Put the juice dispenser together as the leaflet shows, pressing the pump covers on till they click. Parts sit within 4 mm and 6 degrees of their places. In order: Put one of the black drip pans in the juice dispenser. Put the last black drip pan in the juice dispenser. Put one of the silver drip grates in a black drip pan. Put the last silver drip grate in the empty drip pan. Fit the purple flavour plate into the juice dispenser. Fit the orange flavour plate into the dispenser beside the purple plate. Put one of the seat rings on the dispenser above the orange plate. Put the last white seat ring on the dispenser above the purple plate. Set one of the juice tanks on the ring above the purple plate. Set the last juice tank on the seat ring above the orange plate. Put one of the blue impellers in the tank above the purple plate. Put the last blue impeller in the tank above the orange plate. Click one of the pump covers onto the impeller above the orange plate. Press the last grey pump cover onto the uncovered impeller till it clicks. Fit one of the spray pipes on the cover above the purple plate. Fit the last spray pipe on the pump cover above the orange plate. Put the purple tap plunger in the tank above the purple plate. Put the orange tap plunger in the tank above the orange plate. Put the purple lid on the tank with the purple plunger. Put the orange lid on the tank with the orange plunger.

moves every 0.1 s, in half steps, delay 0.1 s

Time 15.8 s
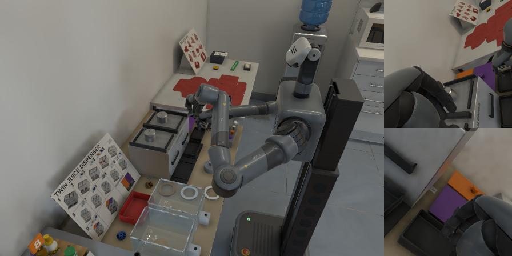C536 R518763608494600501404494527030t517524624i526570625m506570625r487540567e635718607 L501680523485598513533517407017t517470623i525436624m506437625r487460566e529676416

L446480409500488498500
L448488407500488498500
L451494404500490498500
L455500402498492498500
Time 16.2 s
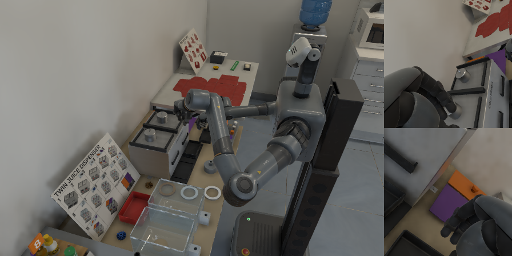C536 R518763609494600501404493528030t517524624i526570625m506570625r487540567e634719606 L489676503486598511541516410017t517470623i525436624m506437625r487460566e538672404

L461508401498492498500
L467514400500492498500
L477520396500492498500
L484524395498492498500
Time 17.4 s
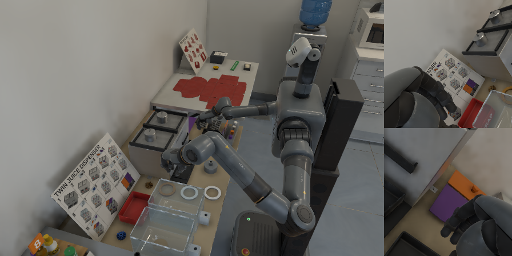C536 R518763609494600501404493528030t517524624i526570625m506570625r487540567e635719606 L485687435489599505577512438017t517470623i525436624m506437625r487460566e580682384

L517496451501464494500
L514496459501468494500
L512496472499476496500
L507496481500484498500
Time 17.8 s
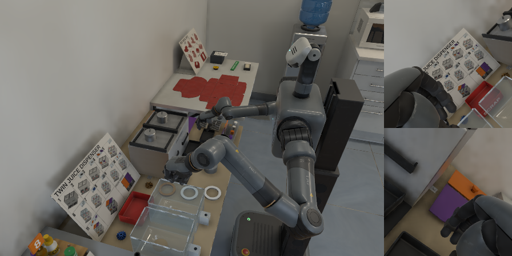C536 R518763609494600501404493528030t517524624i526570625m506570625r487540567e635719606 L488686426491600504589510456017t517470623i525436624m506437625r487460566e585684383

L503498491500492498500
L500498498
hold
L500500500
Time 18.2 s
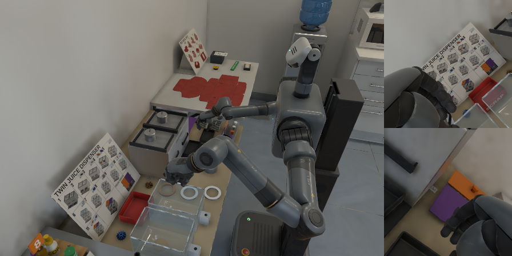C536 R518763609494600501404493528030t517524624i526570625m506570625r487540567e635719606 L489686424492600504592509461017t517470623i525436624m506437625r487460566e586685383

R499498496
R499494480
R496488460
R493486436
R488486417
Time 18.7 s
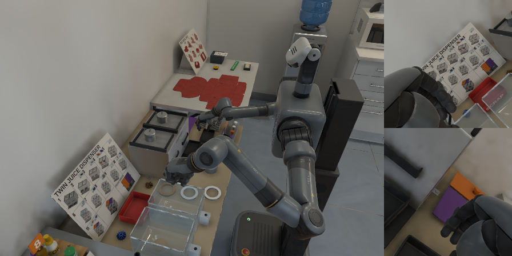C536 R518762604493600501404493527030t517524624i526570625m506570625r487540567e634720605 L489686424492600504592509461017t517470623i525436624m506437625r487460566e586685383

R484488405
R481494402e463526471
R480498406
R480500418
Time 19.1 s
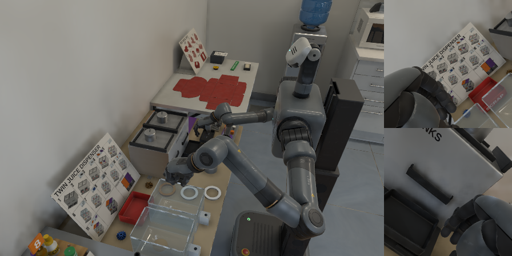C536 R514760581493600502404493528030t517524624i526570625m506570625r487540567e626727596 L489686424492600504592509461017t517470623i525436624m506437625r487460566e586685383

R481502438
R486504458
R493504479
hold
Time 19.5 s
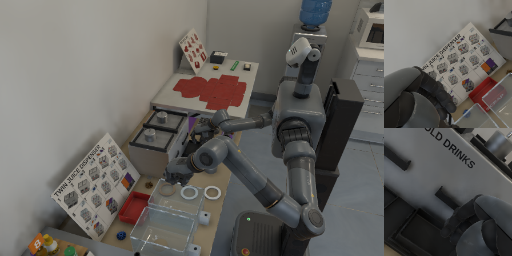C536 R510760570494600502404493528030t517524624i526570625m506570625r487540567e621730592 L489686424492600504592509461017t517470623i525436624m506437625r487460566e586685383

hold
hold
hold
hold
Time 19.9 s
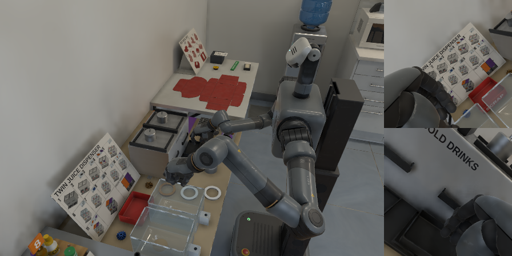C536 R510760569493600502404493527030t517524624i526570625m506570625r487540567e620730592 L489686424492600504592509461017t517470623i525436624m506437625r487460566e586685383

R500514502500498500500
R500530502t500503500i500496500m500497500
R502538500498498500500t500505500i499494500m500495500
R502538500t500505500i499494500m500495500
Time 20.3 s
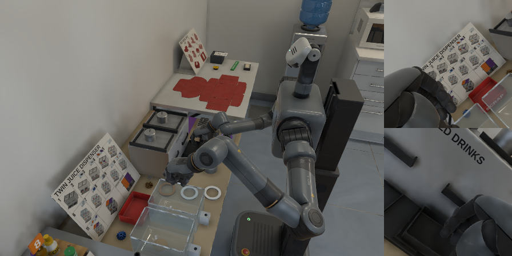C536 R510764569494600501404493526027t517525624i525568625m506568625r487540567e621730592 L489686424492600504592509461017t517470623i525436624m506437625r487460566e586685383

R500536500t500504500i499494500m500495500
R500528500t500504500i499494500m500495500
R500516500500500500500t500504500i499494500m500495500
Rt500504500i499493500m500495500
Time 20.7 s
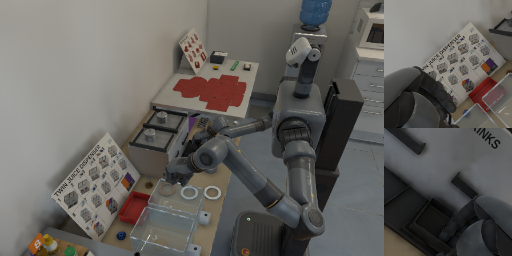C536 R510771569494600501404494526014t517530624i525560625m506562625r487540567e622730590 L489686424492600504592509461017t517470623i525436624m506437625r487460566e586685383

Rt500504500i499493499m500495500
Rt500504500i499494499m500495500
Rt500505500m500495500
Rt500505500i500499500m500495500
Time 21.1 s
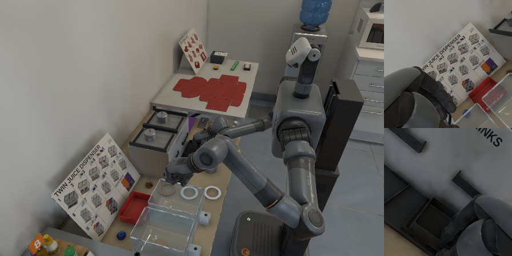C536 R510772569494600501404494526002t517536624i524554625m506555625r487540567e622730590 L489686424492600504592509461017t517470623i525436624m506437625r487460566e586685383

Rt500505500m500496500
Rt500504499i500496499m500498499
R502498500t501511496i499492497m500495497r500500497
R500484500t502518492i499488495m500491494
R500468500r500500497
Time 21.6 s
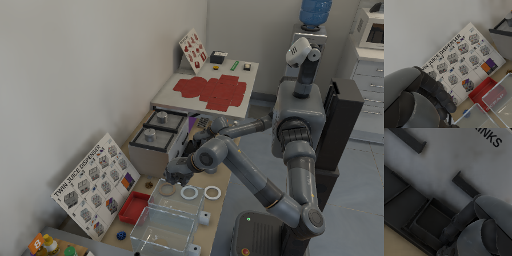C536 R510771569494600501404494526000t517538624i524553625m506553625r487540565e622730590 L489686424492600504592509461017t517470623i525436624m506437625r487460566e586685383

R500464500t503519493i499487495m500490495r500500497
R500470500m500491496r500500497
R500482500r500500497
Rr500500497e497496507
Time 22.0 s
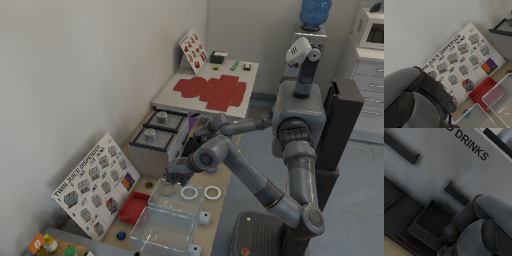C536 R510764569493600501404494526000t517539623i524553625m506552624r487540561e621730591 L489686424492600504592509461017t517470623i525436624m506437625r487460566e586685383

hold
Rr500501497
R502500500
R506502497497500507500
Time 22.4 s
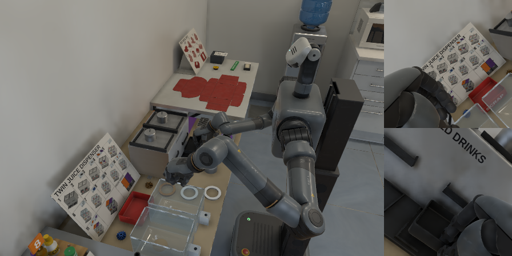C536 R510764569494600501404494526000t517539623i524553625m506552625r487541559e621730592 L489686424492600504592509461017t517470623i525436624m506437625r487460566e586685383

R512504496496498513500r500501499
R514506496494498515500
R511504494494498515500
R508502497
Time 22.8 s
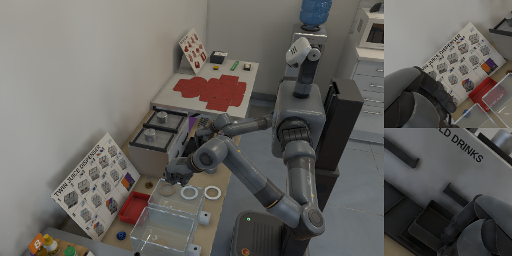C536 R512765568485599497404486525000t517539623i524553625m506552625r487542557e629729591 L489686424492600504592509461017t517470623i525436624m506437625r487460566e586685383

L500500500
hold
hold
R492512501
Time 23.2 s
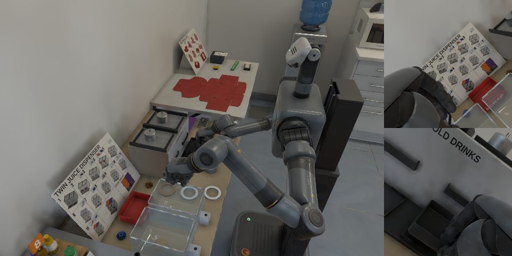C536 R513765568483598496405484525000t517539623i524553625m506552625r487542557e630729591 L489686424492600504592509461017t517470623i525436624m506437625r487460566e586685383

R486522502498500500500
R486526502
R490524503
R494522501
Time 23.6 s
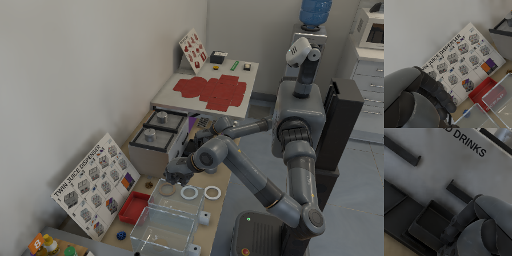C536 R510769568483598495405484525000t517539623i524553625m506552625r487542557e628730590 L489686424492600504592509461017t517470623i525436624m506437625r487460566e586685383

R498518500
R500510500
hold
hold
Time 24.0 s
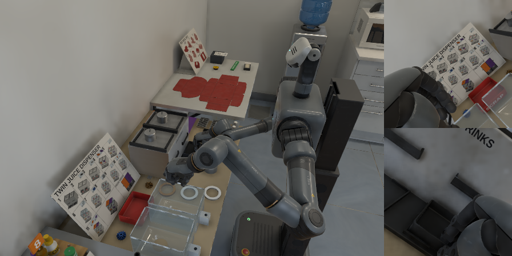C536 R509773568482598495405484525000t517538624i524553625m506553625r487542557e628730589 L489686424492600504592509461017t517470623i525436624m506437625r487460566e586685383

Rt501510497i499494498m500495498
R500500500t500499500i500499500m500499500
Ri500501500m500501500
Rt500499500i500501500m500502500
Rt500499500i500502500
Rt500498500i500503500m500503500
Rt500492500i501510500m500509500r500499504
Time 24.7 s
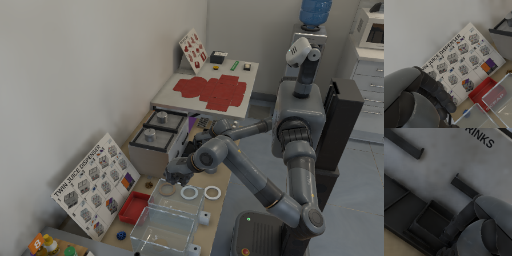C536 R509773568483598495405484525002t516536624i524555626m506555625r487542557e628730589 L489686424492600504592509461017t517470623i525436624m506437625r487460566e586685383

Ri501508499r500499505
Rt500497500r500499505
Rr500499505
R500490500r500499505
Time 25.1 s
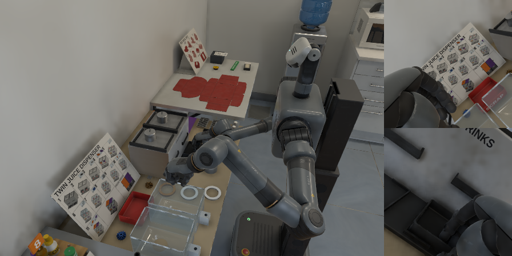C536 R509773568483598495405484525017t516529624i525563625m506563625r487541561e628730589 L489686424492600504592509461017t517470623i525436624m506437625r487460566e586685383

R500476502m500499499
R503458504t500495499i500505500m500505499
R505446507500500498500t500493500i501507500m500507500e495490523
R513446522501500496500
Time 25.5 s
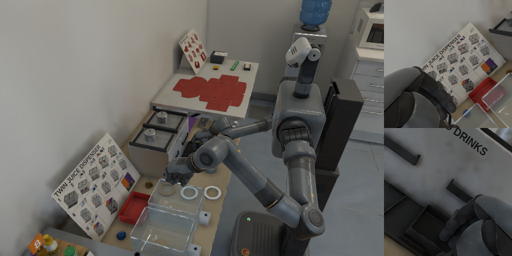C536 R510766569483598495405484525021t516528623i525566624m506566624r487540566e627729592 L489686424492600504592509461017t517470623i525436624m506437625r487460566e586685383

R525456545501500496500
R538476563503500493500
R548494576503500493500
R552510579503502493500
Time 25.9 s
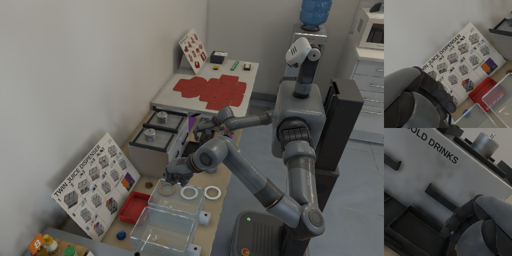C536 R516758580487599497404488525030t516524624i526570624m506570625r487540566e635723600 L489686424492600504592509461017t517470623i525436624m506437625r487460566e586685383

R552518577505502493500
R549518572505502493500
R548516564503500493500
R540512551501500496500
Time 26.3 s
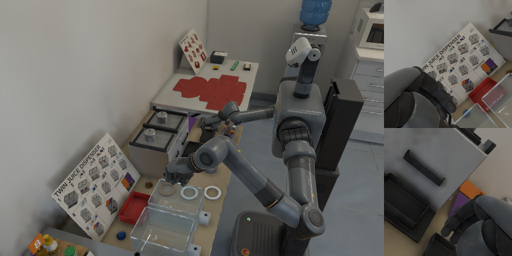C536 R528762596492600500404492526030t516524624i526570624m506570625r487540566e646716605 L489686424492600504592509461017t517470623i525436624m506437625r487460566e586685383

R530508536502502498500
R517506522502502498500e514484510
Re503490510
hold
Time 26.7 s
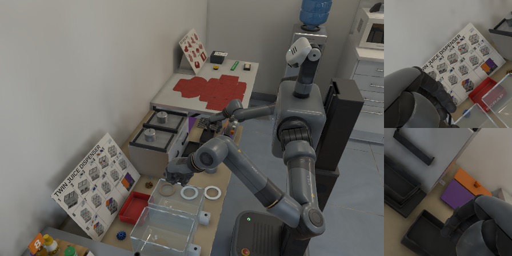C536 R534764603493600501404493526030t516524624i526570624m506570625r487540566e650712606 L489686424492600504592509461017t517470623i525436624m506437625r487460566e586685383

hold
R500502500
R500514500
R498526500500498500500t500504500i500498500m500497500
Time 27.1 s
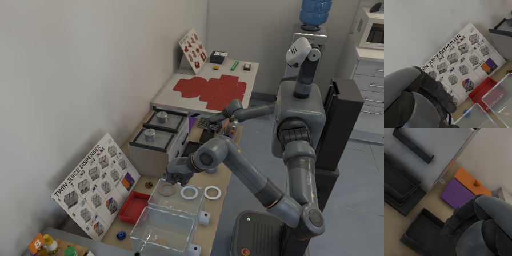C536 R534765603494600501404494526030t516524624i526570624m506570625r487540566e650712606 L489686424492600504592509461017t517470623i525436624m506437625r487460566e586685383

R498534500t500507500i500496500m500495500
R500538500i500496500m500494500
R502534500t500505500i500496500m500494500
R502526498t500505500i500496500m500494500
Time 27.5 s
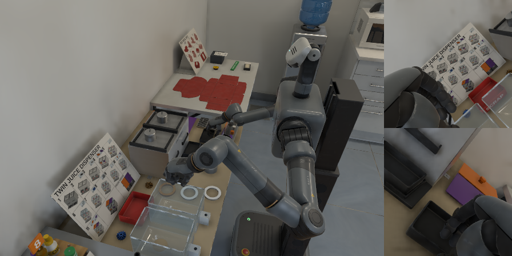C536 R533773604494600501404494526018t517531624i525566624m506564625r487540566e649715604 L489686424492600504592509461017t517470623i525436624m506437625r487460566e586685383

R502516498t500505500i500496500m500494500
R500506500t500505500i500495500m500494500
Rt500505500i500495500m500494500
Rt500505500i500495500m500494500
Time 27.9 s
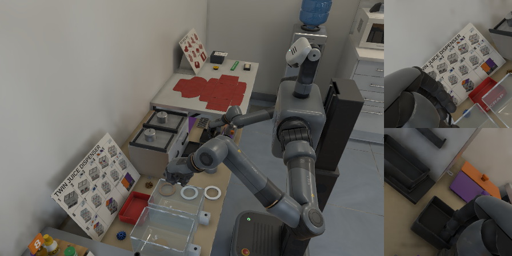C536 R533775603494600501404494526006t517536624i525561625m506556625r487540566e649715603 L489686424492600504592509461017t517470623i525436624m506437625r487460566e586685383

Rt500505500i500495500m500495500
Rt500501499i500495500m500499499
Ri500495500
Rt500503499i500498500m500497499
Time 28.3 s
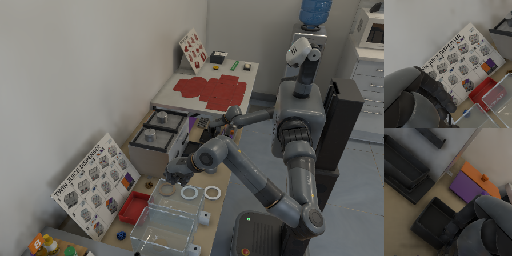C536 R533775603494600501404494526001t516538624i524556625m506555625r487540566e649715603 L489686424492600504592509461017t517470623i525436624m506437625r487460566e586685383

R500496500t501511497i500498498m500494498r500500499
R500484500t502519494i500495497m500491496r500500497
R500470502t503523491i499492496m500489494
R500466500t503520492i499490496r500500497
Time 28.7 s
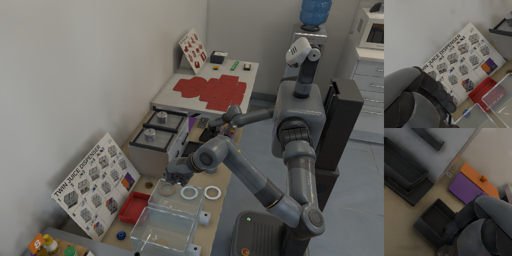C536 R533771603494600501404494526000t517541623i524556624m506553625r487540564e649714604 L489686424492600504592509461017t517470623i525436624m506437625r487460566e586685383

R500470500r500500497
R500480500r500500497
Rr500500497
hold
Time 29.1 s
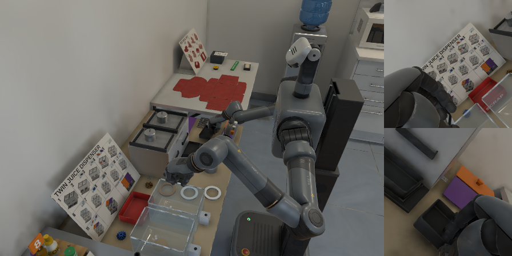C536 R534767603494600501404494526000t517541623i524556624m506553625r487540561e649713605 L489686424492600504592509461017t517470623i525436624m506437625r487460566e586685383

Rt502519493r500501497
R498498498
R492486485500498502500
R483474468502496502500i499489496r500501499
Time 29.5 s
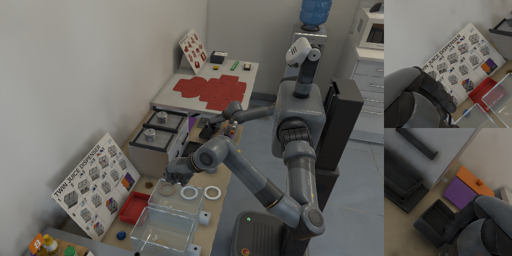C536 R533767603494600501404493526000t517541624i524556624m506553625r487541558e649713605 L489686424492600504592509461017t517470623i525436624m506437625r487460566e586685383

R474464449504496501500
R466458432503496504500
R463464416503496504500
R466474406502496502500
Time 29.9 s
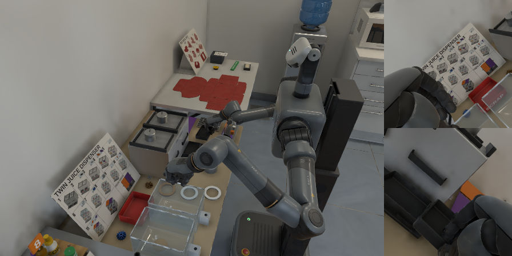C536 R526758588491600503403490522000t517541624i524556625m506553625r487542557e641719603 L489686424492600504592509461017t517470623i525436624m506437625r487460566e586685383

R471486399502496502500
R473494397
R475498397500498502500e448532461
R477500396500496502500e447530459
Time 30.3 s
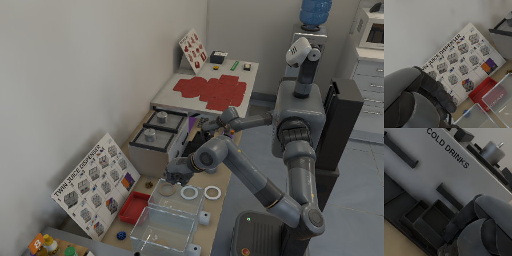C536 R519756565490599505403489520000t517541624i524556625m506553625r487542557e629727595 L489686424492600503592509461017t517470623i525436624m506437625r487460566e586685383

R475506399500496502500e447528453
R473508397e446524447
R467512398500496502500e443520446
R462518405501496504500e442516448
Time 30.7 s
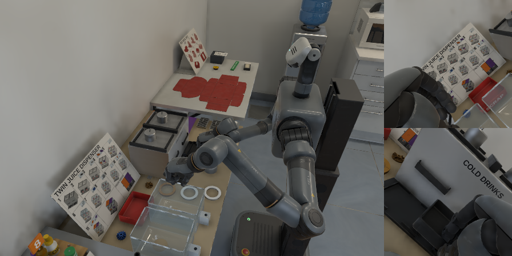C536 R514757545489599505402488518000t517541624i524556625m506553625r487542557e620732586 L489686424492600503592509461017t517470623i525436624m506437625r487460566e586685383

R454526420503496504500e443510456
R450530439503494504500
R459526458
R470520474500496502500
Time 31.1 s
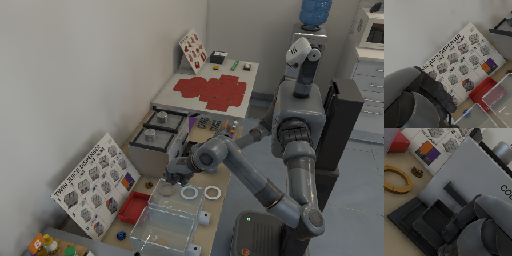C536 R504763529486599507402486514000t517541624i524556625m506553625r487542557e607734576 L489686424492600504592509461017t517470623i525436624m506437625r487460566e586685383

R484510488
R495502497498500502500
hold
hold
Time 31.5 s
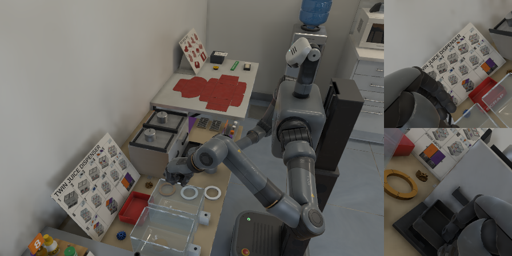C536 R501765526485599506402484513000t517541624i524556625m506553625r487542557e604734574 L489686424492600504592509461017t517470623i525436624m506437625r487460566e586685383

hold
hold
R495512505
R487522506
R487526506500502502500
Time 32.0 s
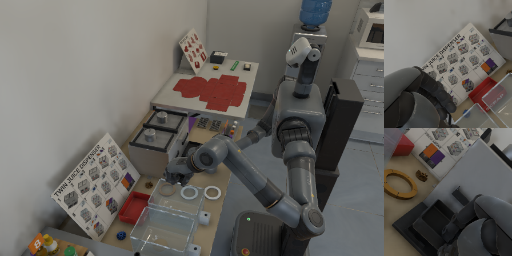C536 R500767527485599506402485513000t517541624i524556625m506553625r487542557e603734574 L489686424492600504592509461017t517470623i525436624m506437625r487460566e586685383

R490526503
R496522503
R500516500
R500510500
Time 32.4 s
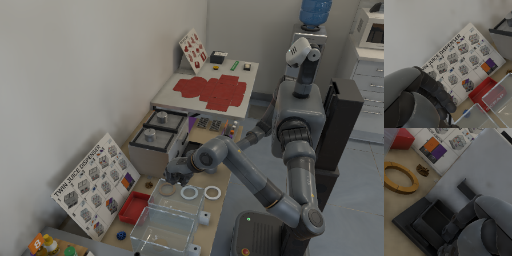C536 R498772527485599507402484514000t517541624i524556625m506553625r487542557e603734573 L489686424492600504592509461017t517470623i525436624m506437625r487460566e586685383

R500504500
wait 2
R500500502t501510497i500494498m500495498
Rt500499500i500499500m500499500
Ri500501500m500501500
R500500500t500499500i500502500m500502500
Rt500499499m500502499
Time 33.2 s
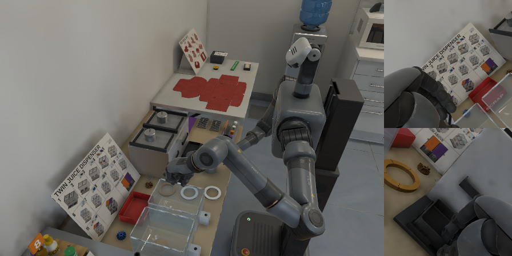C536 R498773527484599507402484514001t517539624i524557625m506555626r487542557e603734573 L489686424492600504592509461017t517470623i525436624m506437625r487460566e586685383

Rt500498500i500503500m500503500
Rt500491500i501507500m500508500r500499504
Rt500492500m500507500r500499505
Rt500495500i500503500r500499505
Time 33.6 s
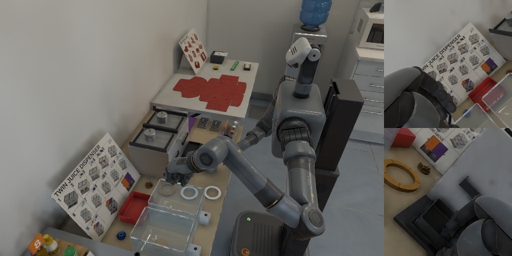C536 R498773527484599507402484514014t517532624i525563625m506562625r487541560e603734573 L489686424492600504592509461017t517470623i525436624m506437625r487460566e586685383

R500498500m500501499r500499506
R500488500i500499500
R500472500
R503454506498500498500t500495500i500504500m500505500
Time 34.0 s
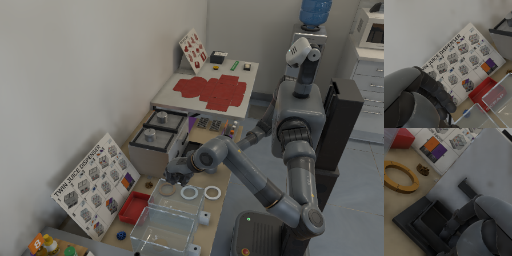C536 R498770527484599506402484514016t516531624i525563625m506563624r487540566e603734573 L489686424492600504592509461017t517470623i525436624m506437625r487460566e586685383

R506440513497502496500r500500501e495496509
R513442536497506496500e503496518
R520452564497508496500
R526470583497508494500i500501500
